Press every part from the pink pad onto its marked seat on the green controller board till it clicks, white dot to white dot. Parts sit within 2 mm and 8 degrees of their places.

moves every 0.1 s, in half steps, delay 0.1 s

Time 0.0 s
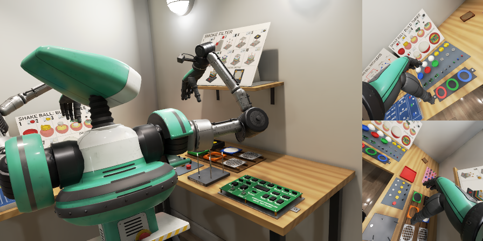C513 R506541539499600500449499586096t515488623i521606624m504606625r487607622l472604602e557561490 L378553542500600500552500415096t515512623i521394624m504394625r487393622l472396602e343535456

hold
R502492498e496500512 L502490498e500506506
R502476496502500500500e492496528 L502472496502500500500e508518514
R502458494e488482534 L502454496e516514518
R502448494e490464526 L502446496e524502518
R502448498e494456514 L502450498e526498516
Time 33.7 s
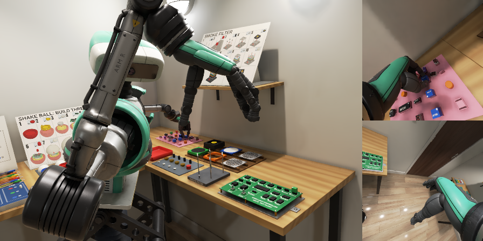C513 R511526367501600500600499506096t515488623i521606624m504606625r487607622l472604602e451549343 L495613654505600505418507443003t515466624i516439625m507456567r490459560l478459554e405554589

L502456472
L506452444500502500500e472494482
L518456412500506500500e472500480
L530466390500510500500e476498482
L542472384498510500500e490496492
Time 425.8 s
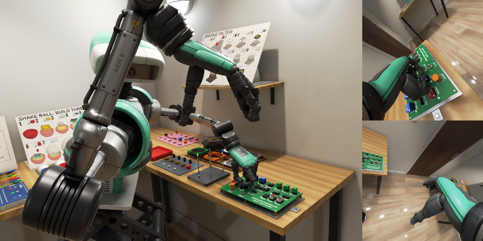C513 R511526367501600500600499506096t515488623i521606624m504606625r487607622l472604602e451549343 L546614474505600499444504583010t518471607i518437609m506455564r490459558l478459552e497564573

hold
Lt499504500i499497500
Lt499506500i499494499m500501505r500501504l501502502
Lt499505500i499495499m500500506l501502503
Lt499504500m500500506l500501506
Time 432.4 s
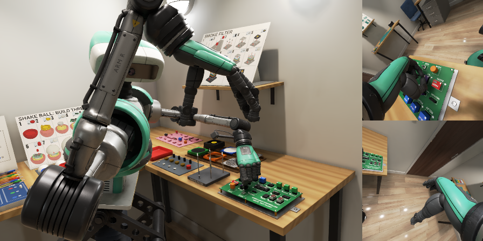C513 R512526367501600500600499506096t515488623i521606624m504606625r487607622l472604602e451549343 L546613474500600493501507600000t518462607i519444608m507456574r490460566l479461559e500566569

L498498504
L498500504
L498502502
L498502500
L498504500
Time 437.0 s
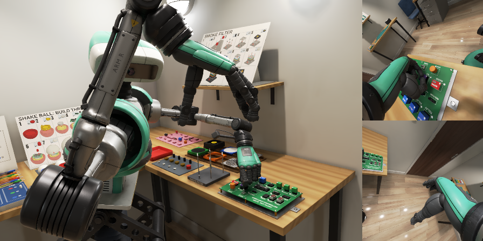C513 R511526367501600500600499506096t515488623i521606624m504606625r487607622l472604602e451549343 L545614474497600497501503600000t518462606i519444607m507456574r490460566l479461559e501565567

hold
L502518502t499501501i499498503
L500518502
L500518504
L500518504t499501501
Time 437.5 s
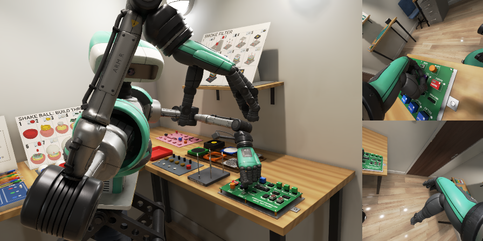C513 R511526367501600500600499506096t515488623i521606624m504606625r487607622l472604602e451549343 L546615474497600497501504600000t518462606i519444607m507456574r490460566l479461559e501565567

hold
Li499497504
hold
Li498496505
L498516504t499505501i498492504
L500504502t498507501i497490504
L500488502t499508501i497489504
L500470498i497490504
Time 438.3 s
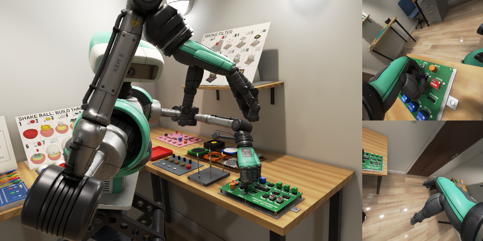C513 R511526367501600500600499506096t515488623i521606624m504606625r487607622l472604602e451549343 L546615474497600497501503600004t516467607i518440608m507456574r490460566l479461559e501565567

L500454498t501500500i499496501
L500442500t501498500i501504498
L500440502i501506497
L498452502e506474502
L498468500
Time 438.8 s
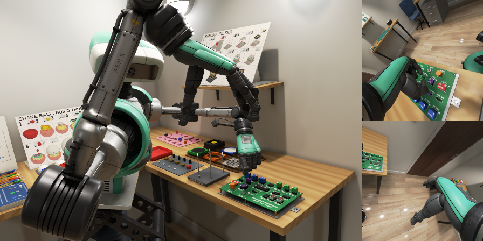C513 R511526367501600500600499506096t515488623i521606624m504606625r487607622l472604602e451549343 L546601474497600497501503600006t517468607i518438608m507456574r490460566l479461559e502559568

L500484500
hold
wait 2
L500500500t500500501i500499502m500500501
Lt501506507i499490510m499499511
Lt501523517i501475517m498487534
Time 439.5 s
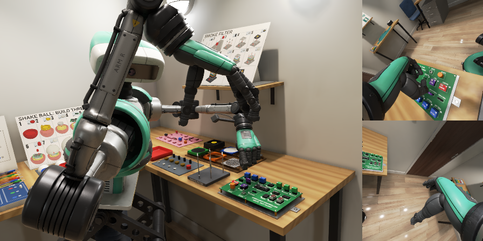C513 R511526367501600500600499506096t515488623i521606624m504606625r487607622l472604602e451549343 L546599474497600497501503600008t518469609i517435613m506457578r490460566l479461559e503558568

Lt498537515i504464513m498458546
Lt498533508i506470504m501446536
Lt498520500i505484498m502454514
Lt499509498m502475501
hold
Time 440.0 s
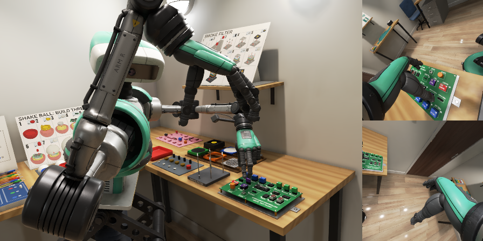C513 R511526367501600500600499506096t515488623i521606624m504606625r487607622l472604602e451549343 L546599474497600497501503600096t516509624i523396625m506400626r490460566l479461559e503558568

hold
L504498510500492500500t499494501i500502501m500502500
L510498524502482500500t500488501i500508501m500508500
L516500546502468500500t500485501i500512501m500512500
L520500564502456500500t500488500i500510500m500512500
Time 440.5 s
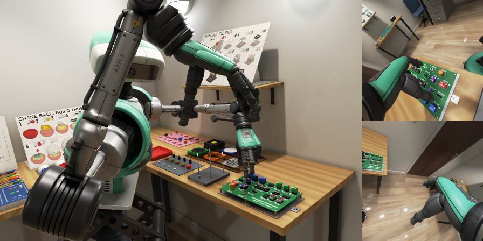C513 R512526367501600500600499506096t515488623i521606624m504606625r487607622l472604602e451549343 L548598480497600498487502599081t515500625i523405626m506402625r490460566l479461559e500557572

L524498578502448500500t500489500i500509499m500512500
L524498588502446500500t500487500i500509499m500512500
L522500596502446500500t500487500i501510500m500512500e442480552
L516500602502446500500t500489500i501512500m500512500
L504498610502446500500t500491500i500512500m500512500
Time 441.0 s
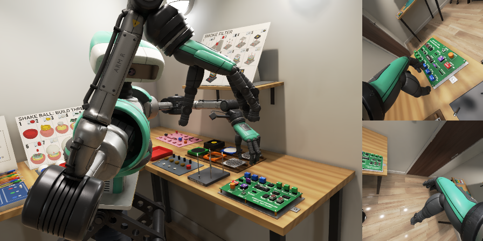C513 R512526367501600500600499506096t515488623i521606624m504606625r487607622l472604602e451549343 L554598501498600498445501583048t515483625i524419625m506420625r490460566l479461559e488554584

L486500616502448502500t500502500i500501500m500501500
L468500616502454500500t500496499i499502500m500502499r500500499l500500499
L454500614502458500500t500499500i500503500m500503500l500500501
L444500612502460500500t500496500i500505500m500505500
L442500612504464500500i500504500m500504500l500500501
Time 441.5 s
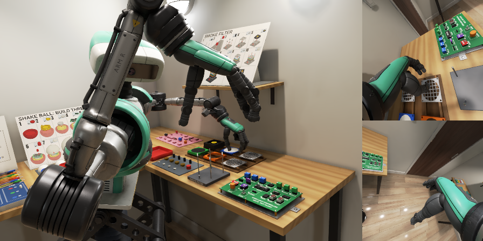C513 R511526367501600500600499506096t515488623i521606624m504606625r487607622l472604602e451549343 L545598536499600498412500547033t515477624i524429625m506429625r490460566l479461560e456548599

L442500612502466502500t500496499m500501499l500500499
L444500610502466502500t500499500m500501500l500500499
L442500610502466502500t500497500i500502500m500501500e392476490
L440500610502468500500t500493499i500504499m500504500r500499498l500500498e398482480
L440500610500468500500t500501500i501500500m500500501r500500501l500500501
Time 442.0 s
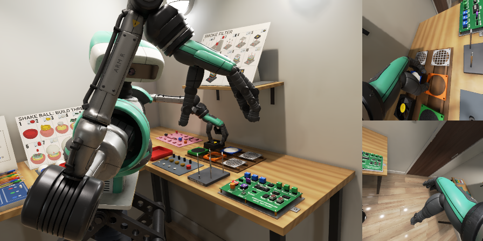C513 R511526367500600500600500506096t515488623i521606624m504606625r487607622l472604602e451549343 L529598567500600499401500517024t515471624i523433625m506432625r490460565l478461559e426541598

L438500610500470502500i500499500
L438500608502472500500
L436500608502472500500i500499500e430488464
L434500608500472500500t500501500e438494464
L434500608500474500500e448496466
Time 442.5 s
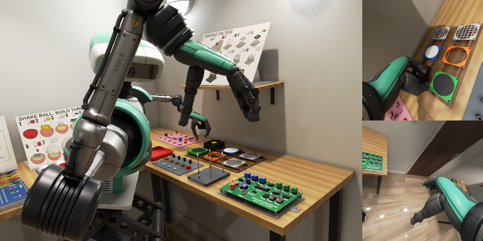C513 R511526367501600500600499506096t515488623i521606624m504606625r487607622l472604602e451549343 L514598594501600500400501491028t515474624i524432625m506431626r490460566l478461560e408537591

L434500608502476500500e458498470
L436498608502476500500e468500476
L438500608502476500500e478504484
L440500610500478500500
L440500612500480500500
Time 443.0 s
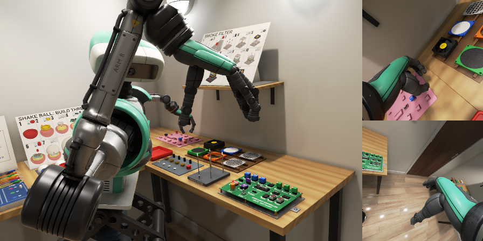C513 R511526367501600500600499506096t515488623i521606624m504606625r487607622l472604602e451549343 L495598627501600500406501467028t515475624i524431625m506431626r490460566l478461560e397537583

L438500610502480500500
L438502610502480500500
L438504608502482498500
L438510608502484498500
L436518608502486500500
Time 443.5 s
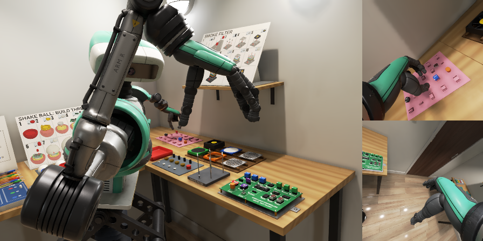C513 R511526367501600500600499506096t515488623i521606624m504606625r487607622l472604602e451549343 L478599657503600501413503451028t515475624i524431625m506431626r490460566l478461560e399541586

L436522606502488500500
L440526602502490500500
L450530584502492500500
L464534562502494500500
L482532534
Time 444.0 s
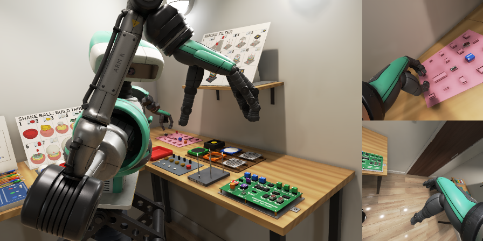C513 R511526367501600500600499506096t515488623i521606624m504606625r487607622l472604602e451549343 L463607682503600501417503444028t515475624i524431625m506431626r490460566l478461560e410549593

L496526510
L500516500502500500500
hold
hold
hold
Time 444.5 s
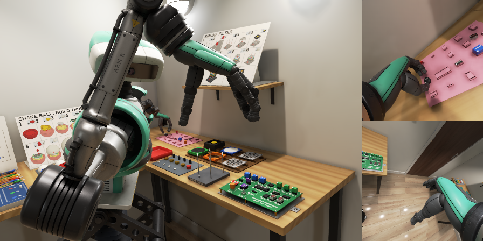C513 R511526367501600500600499506096t515488623i521606624m504606625r487607622l472604602e451549343 L462611683503600502417504444028t515475624i524431625m506431626r490460566l478461560e412551593

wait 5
L496504500502500500500
L494510500502502500500
L496512500
L500512500
L500510500
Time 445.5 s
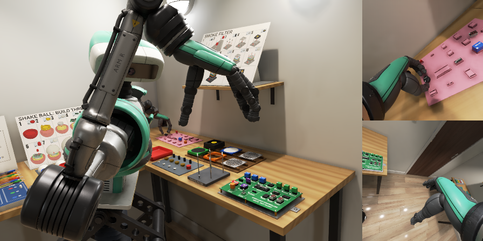C513 R511526367501600500600499506096t515488623i521606624m504606625r487607622l472604602e451549343 L462613683503600503417504445028t515475624i524431625m506431626r490460566l478461560e412552593

L500510500
L500508500
L500504500
hold
L500500500
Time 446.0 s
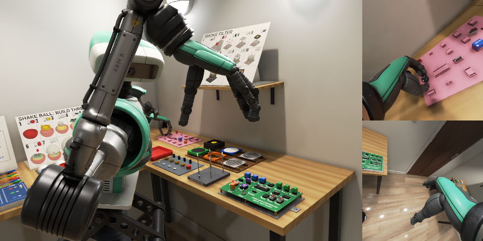C513 R511526367501600500600499506096t515488623i521606624m504606625r487607622l472604602e451549343 L462615683503600503417504444028t515475624i524431625m506431626r490460566l478461560e412552593

Lt500496500i500504500m500506499
hold
Lt500496500i500505500m500506500
Lt500496500i500505500m500505500
Li500505500m500505500
Lt500501500i500505500m500500499
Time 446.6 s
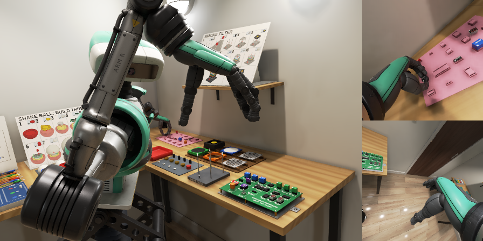C513 R511526367501600500600499506096t515488623i521606624m504606625r487607622l472604602e451549343 L462615683503600503417504444017t515470624i524438625m506438626r490460566l478461560e412552593

Li500503500m500499499
Lt500494499i499501499m500503499r500500499l501500499
Lt500494499i499501499r500500497l501500497
hold
Li500502499r500500497l500500497
